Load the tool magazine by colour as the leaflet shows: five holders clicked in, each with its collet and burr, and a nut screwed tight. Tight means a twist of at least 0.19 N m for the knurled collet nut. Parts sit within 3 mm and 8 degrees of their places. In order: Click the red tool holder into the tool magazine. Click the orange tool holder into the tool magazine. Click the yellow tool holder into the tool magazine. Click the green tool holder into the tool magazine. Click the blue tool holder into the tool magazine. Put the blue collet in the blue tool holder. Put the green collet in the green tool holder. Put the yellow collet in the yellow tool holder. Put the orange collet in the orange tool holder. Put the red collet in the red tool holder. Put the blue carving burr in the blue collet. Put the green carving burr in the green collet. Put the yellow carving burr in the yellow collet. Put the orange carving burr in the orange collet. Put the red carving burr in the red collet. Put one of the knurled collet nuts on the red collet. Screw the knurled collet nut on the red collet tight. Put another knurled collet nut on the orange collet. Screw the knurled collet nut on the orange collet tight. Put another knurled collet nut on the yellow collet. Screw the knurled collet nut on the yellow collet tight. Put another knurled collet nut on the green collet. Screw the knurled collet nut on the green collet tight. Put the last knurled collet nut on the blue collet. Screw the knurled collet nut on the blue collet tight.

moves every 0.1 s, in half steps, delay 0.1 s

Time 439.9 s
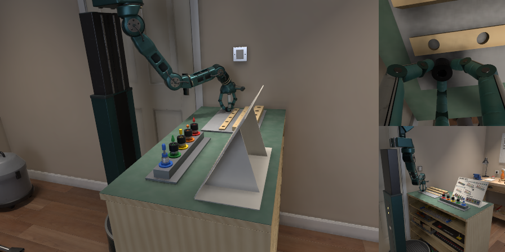C519 R553608637500600500414500449032t500476653i522513652m479512653e475558609

Rt500506497i494496497m509495496
Rt500516493i482489490m522487489
Rt500522490i476486485m528484484
R500500500
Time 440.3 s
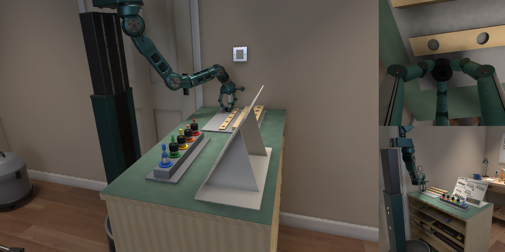C519 R553608637500600500414500449028t500478652i520512652m481511652e475558609

R499496497
R497476492
R493454481500502500500
R484442459500504500500
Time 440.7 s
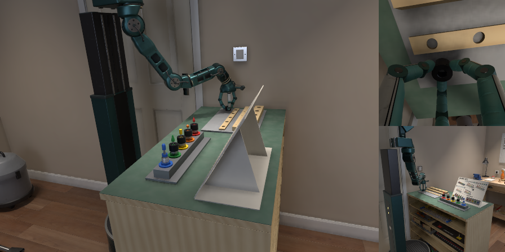C519 R552605636500600500414500449028t500478652i520511651m481511652e475558609

R474442433500504500500t500522489i475486485m527484483
R469450415500506500500t500524487i472484482m530482480
R466460407499506502500t500527485i469482479m533481477
R464468403499506502500t500528484i468482477m534480475
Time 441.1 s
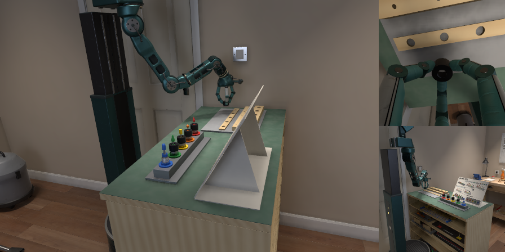C519 R547594621501600500412501452027t500478652i520511651m481511652e471561604

R464472403499506502500
R463476401499506502500
R464478399500506500500
R464480399499506502500
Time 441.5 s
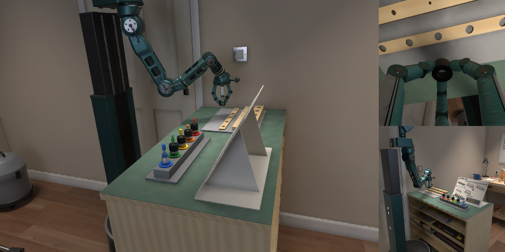C519 R539588601501600500410501456027t500479652i519511651m481511652e466563596

R465480400499508502500
R465480400499508502500
R465482402499506502500
R465482402500506500500
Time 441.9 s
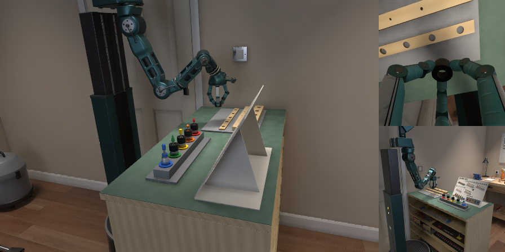C519 R531584580500600500408501461027t500479652i519511651m481511652e463564589

R464482399500506500500
R464484399499506502500
R463486401499506502500
R460486402499506502500
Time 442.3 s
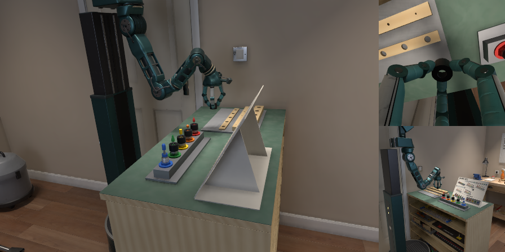C519 R523581558500600501406500465027t500479652i519511651m481511652e462563580

R460488402497506501500
R460490402498508499500
R457490403500508500500
R456490402499506502500
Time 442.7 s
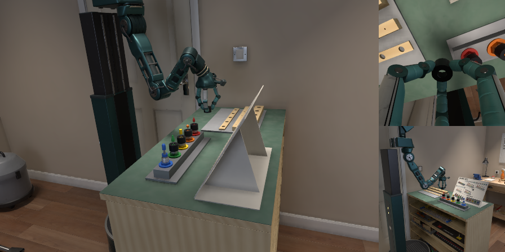C519 R515579537501600500405501470027t500479652i519511651m481511652e460561570

R455492404499506502500
R455492404500506500500
R455492404500506500500
R452492405497506501500
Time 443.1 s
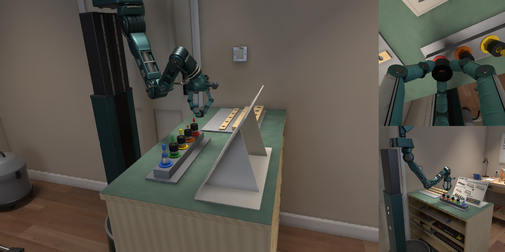C519 R505577517500600501404501474027t500479652i519511651m481511652e458557559

R452490405497506501500
R451490406498506499500
R449490405500506500500
R449492405500506500500
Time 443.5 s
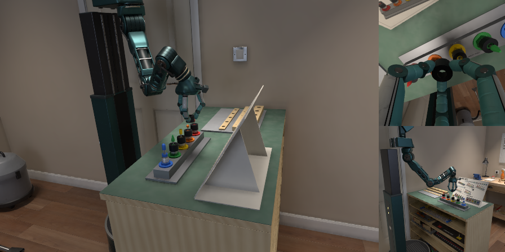C519 R494575497500600500402501478027t500479652i519511651m481511652e455551547

R449492405497506501500
R448496409497506501500
R446498408498506499500
R448502409500506500500
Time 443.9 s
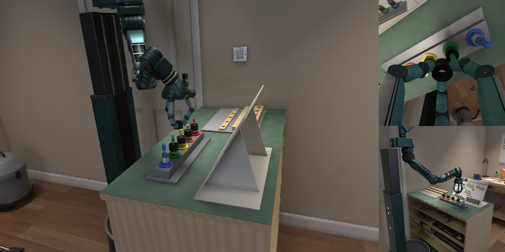C519 R483574477500600501402500482027t500479652i519511651m481511652e450541534

R451506415500506500500
R461510428497506501500
R470510446
R485504471497502501500
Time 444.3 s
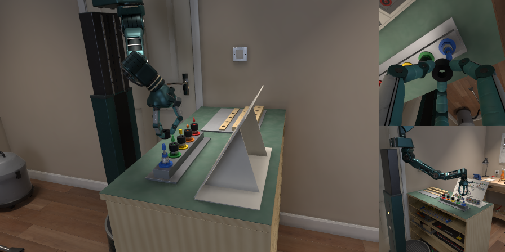C519 R474576460500600501401500486027t500479652i519511651m481511652e445526523

R495500491
hold
hold
hold
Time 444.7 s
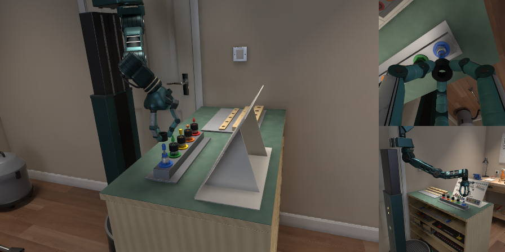C519 R472576458500600500401500487027t500479652i519511651m481511652e444522520

hold
R500498500
Re498508499
Re498514499
Ri468482477m534479476e498518499
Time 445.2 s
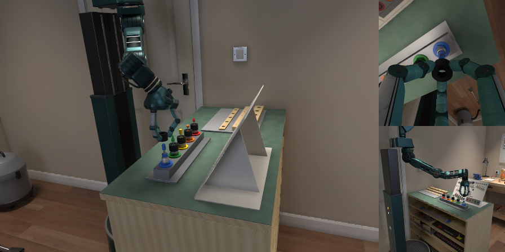C519 R472576457500600500401500487027t500479652i519511651m481511652e444522520

R500496500e499518497
Re499522497
Re500524496
Re500524496
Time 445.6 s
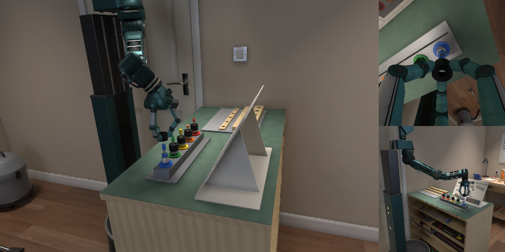C519 R472576457500600500401500487027t500479652i519511651m481511652e445527520

Re500526496
Re501526494
Re501526494
Re501524494
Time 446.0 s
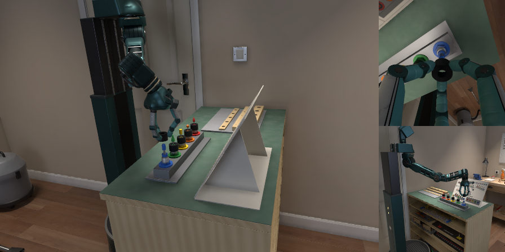C519 R472576458500600500401500487027t500479652i519511651m481511652e445533519

Re501524494
Re502522492
Ri468482477m534479475e500522491
Ri467482477m534479475e500522491
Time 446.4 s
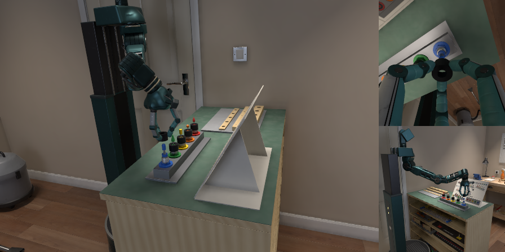C519 R472576457500600500401500487027t500479652i519511651m481511652e445538518

Ri467482477m533479475e500522491
Ri467482477m533479475e500520491
Ri467482477m533479475e501518494
Ri467482477m533479475e501514494
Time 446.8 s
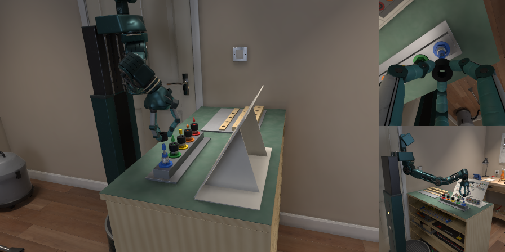C519 R472576458500600500401500487027t500479652i519511651m481511652e445543516

R500500500i467482477m533479475e500510496
Ri467482477m533479475e500508496
Ri467482477m533479475
Ri467482477m533479475e499506497
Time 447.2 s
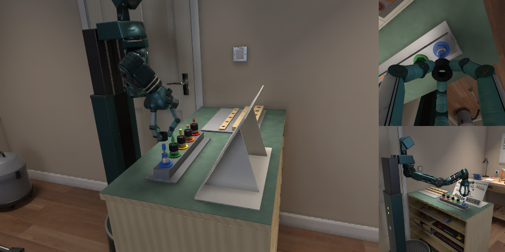C519 R472576457500600500401500487027t500479652i519511651m481511652e445545515

Ri467482477m533479475
Ri467483477m533479475
Ri467483477m533479475
Ri467483477m533479475
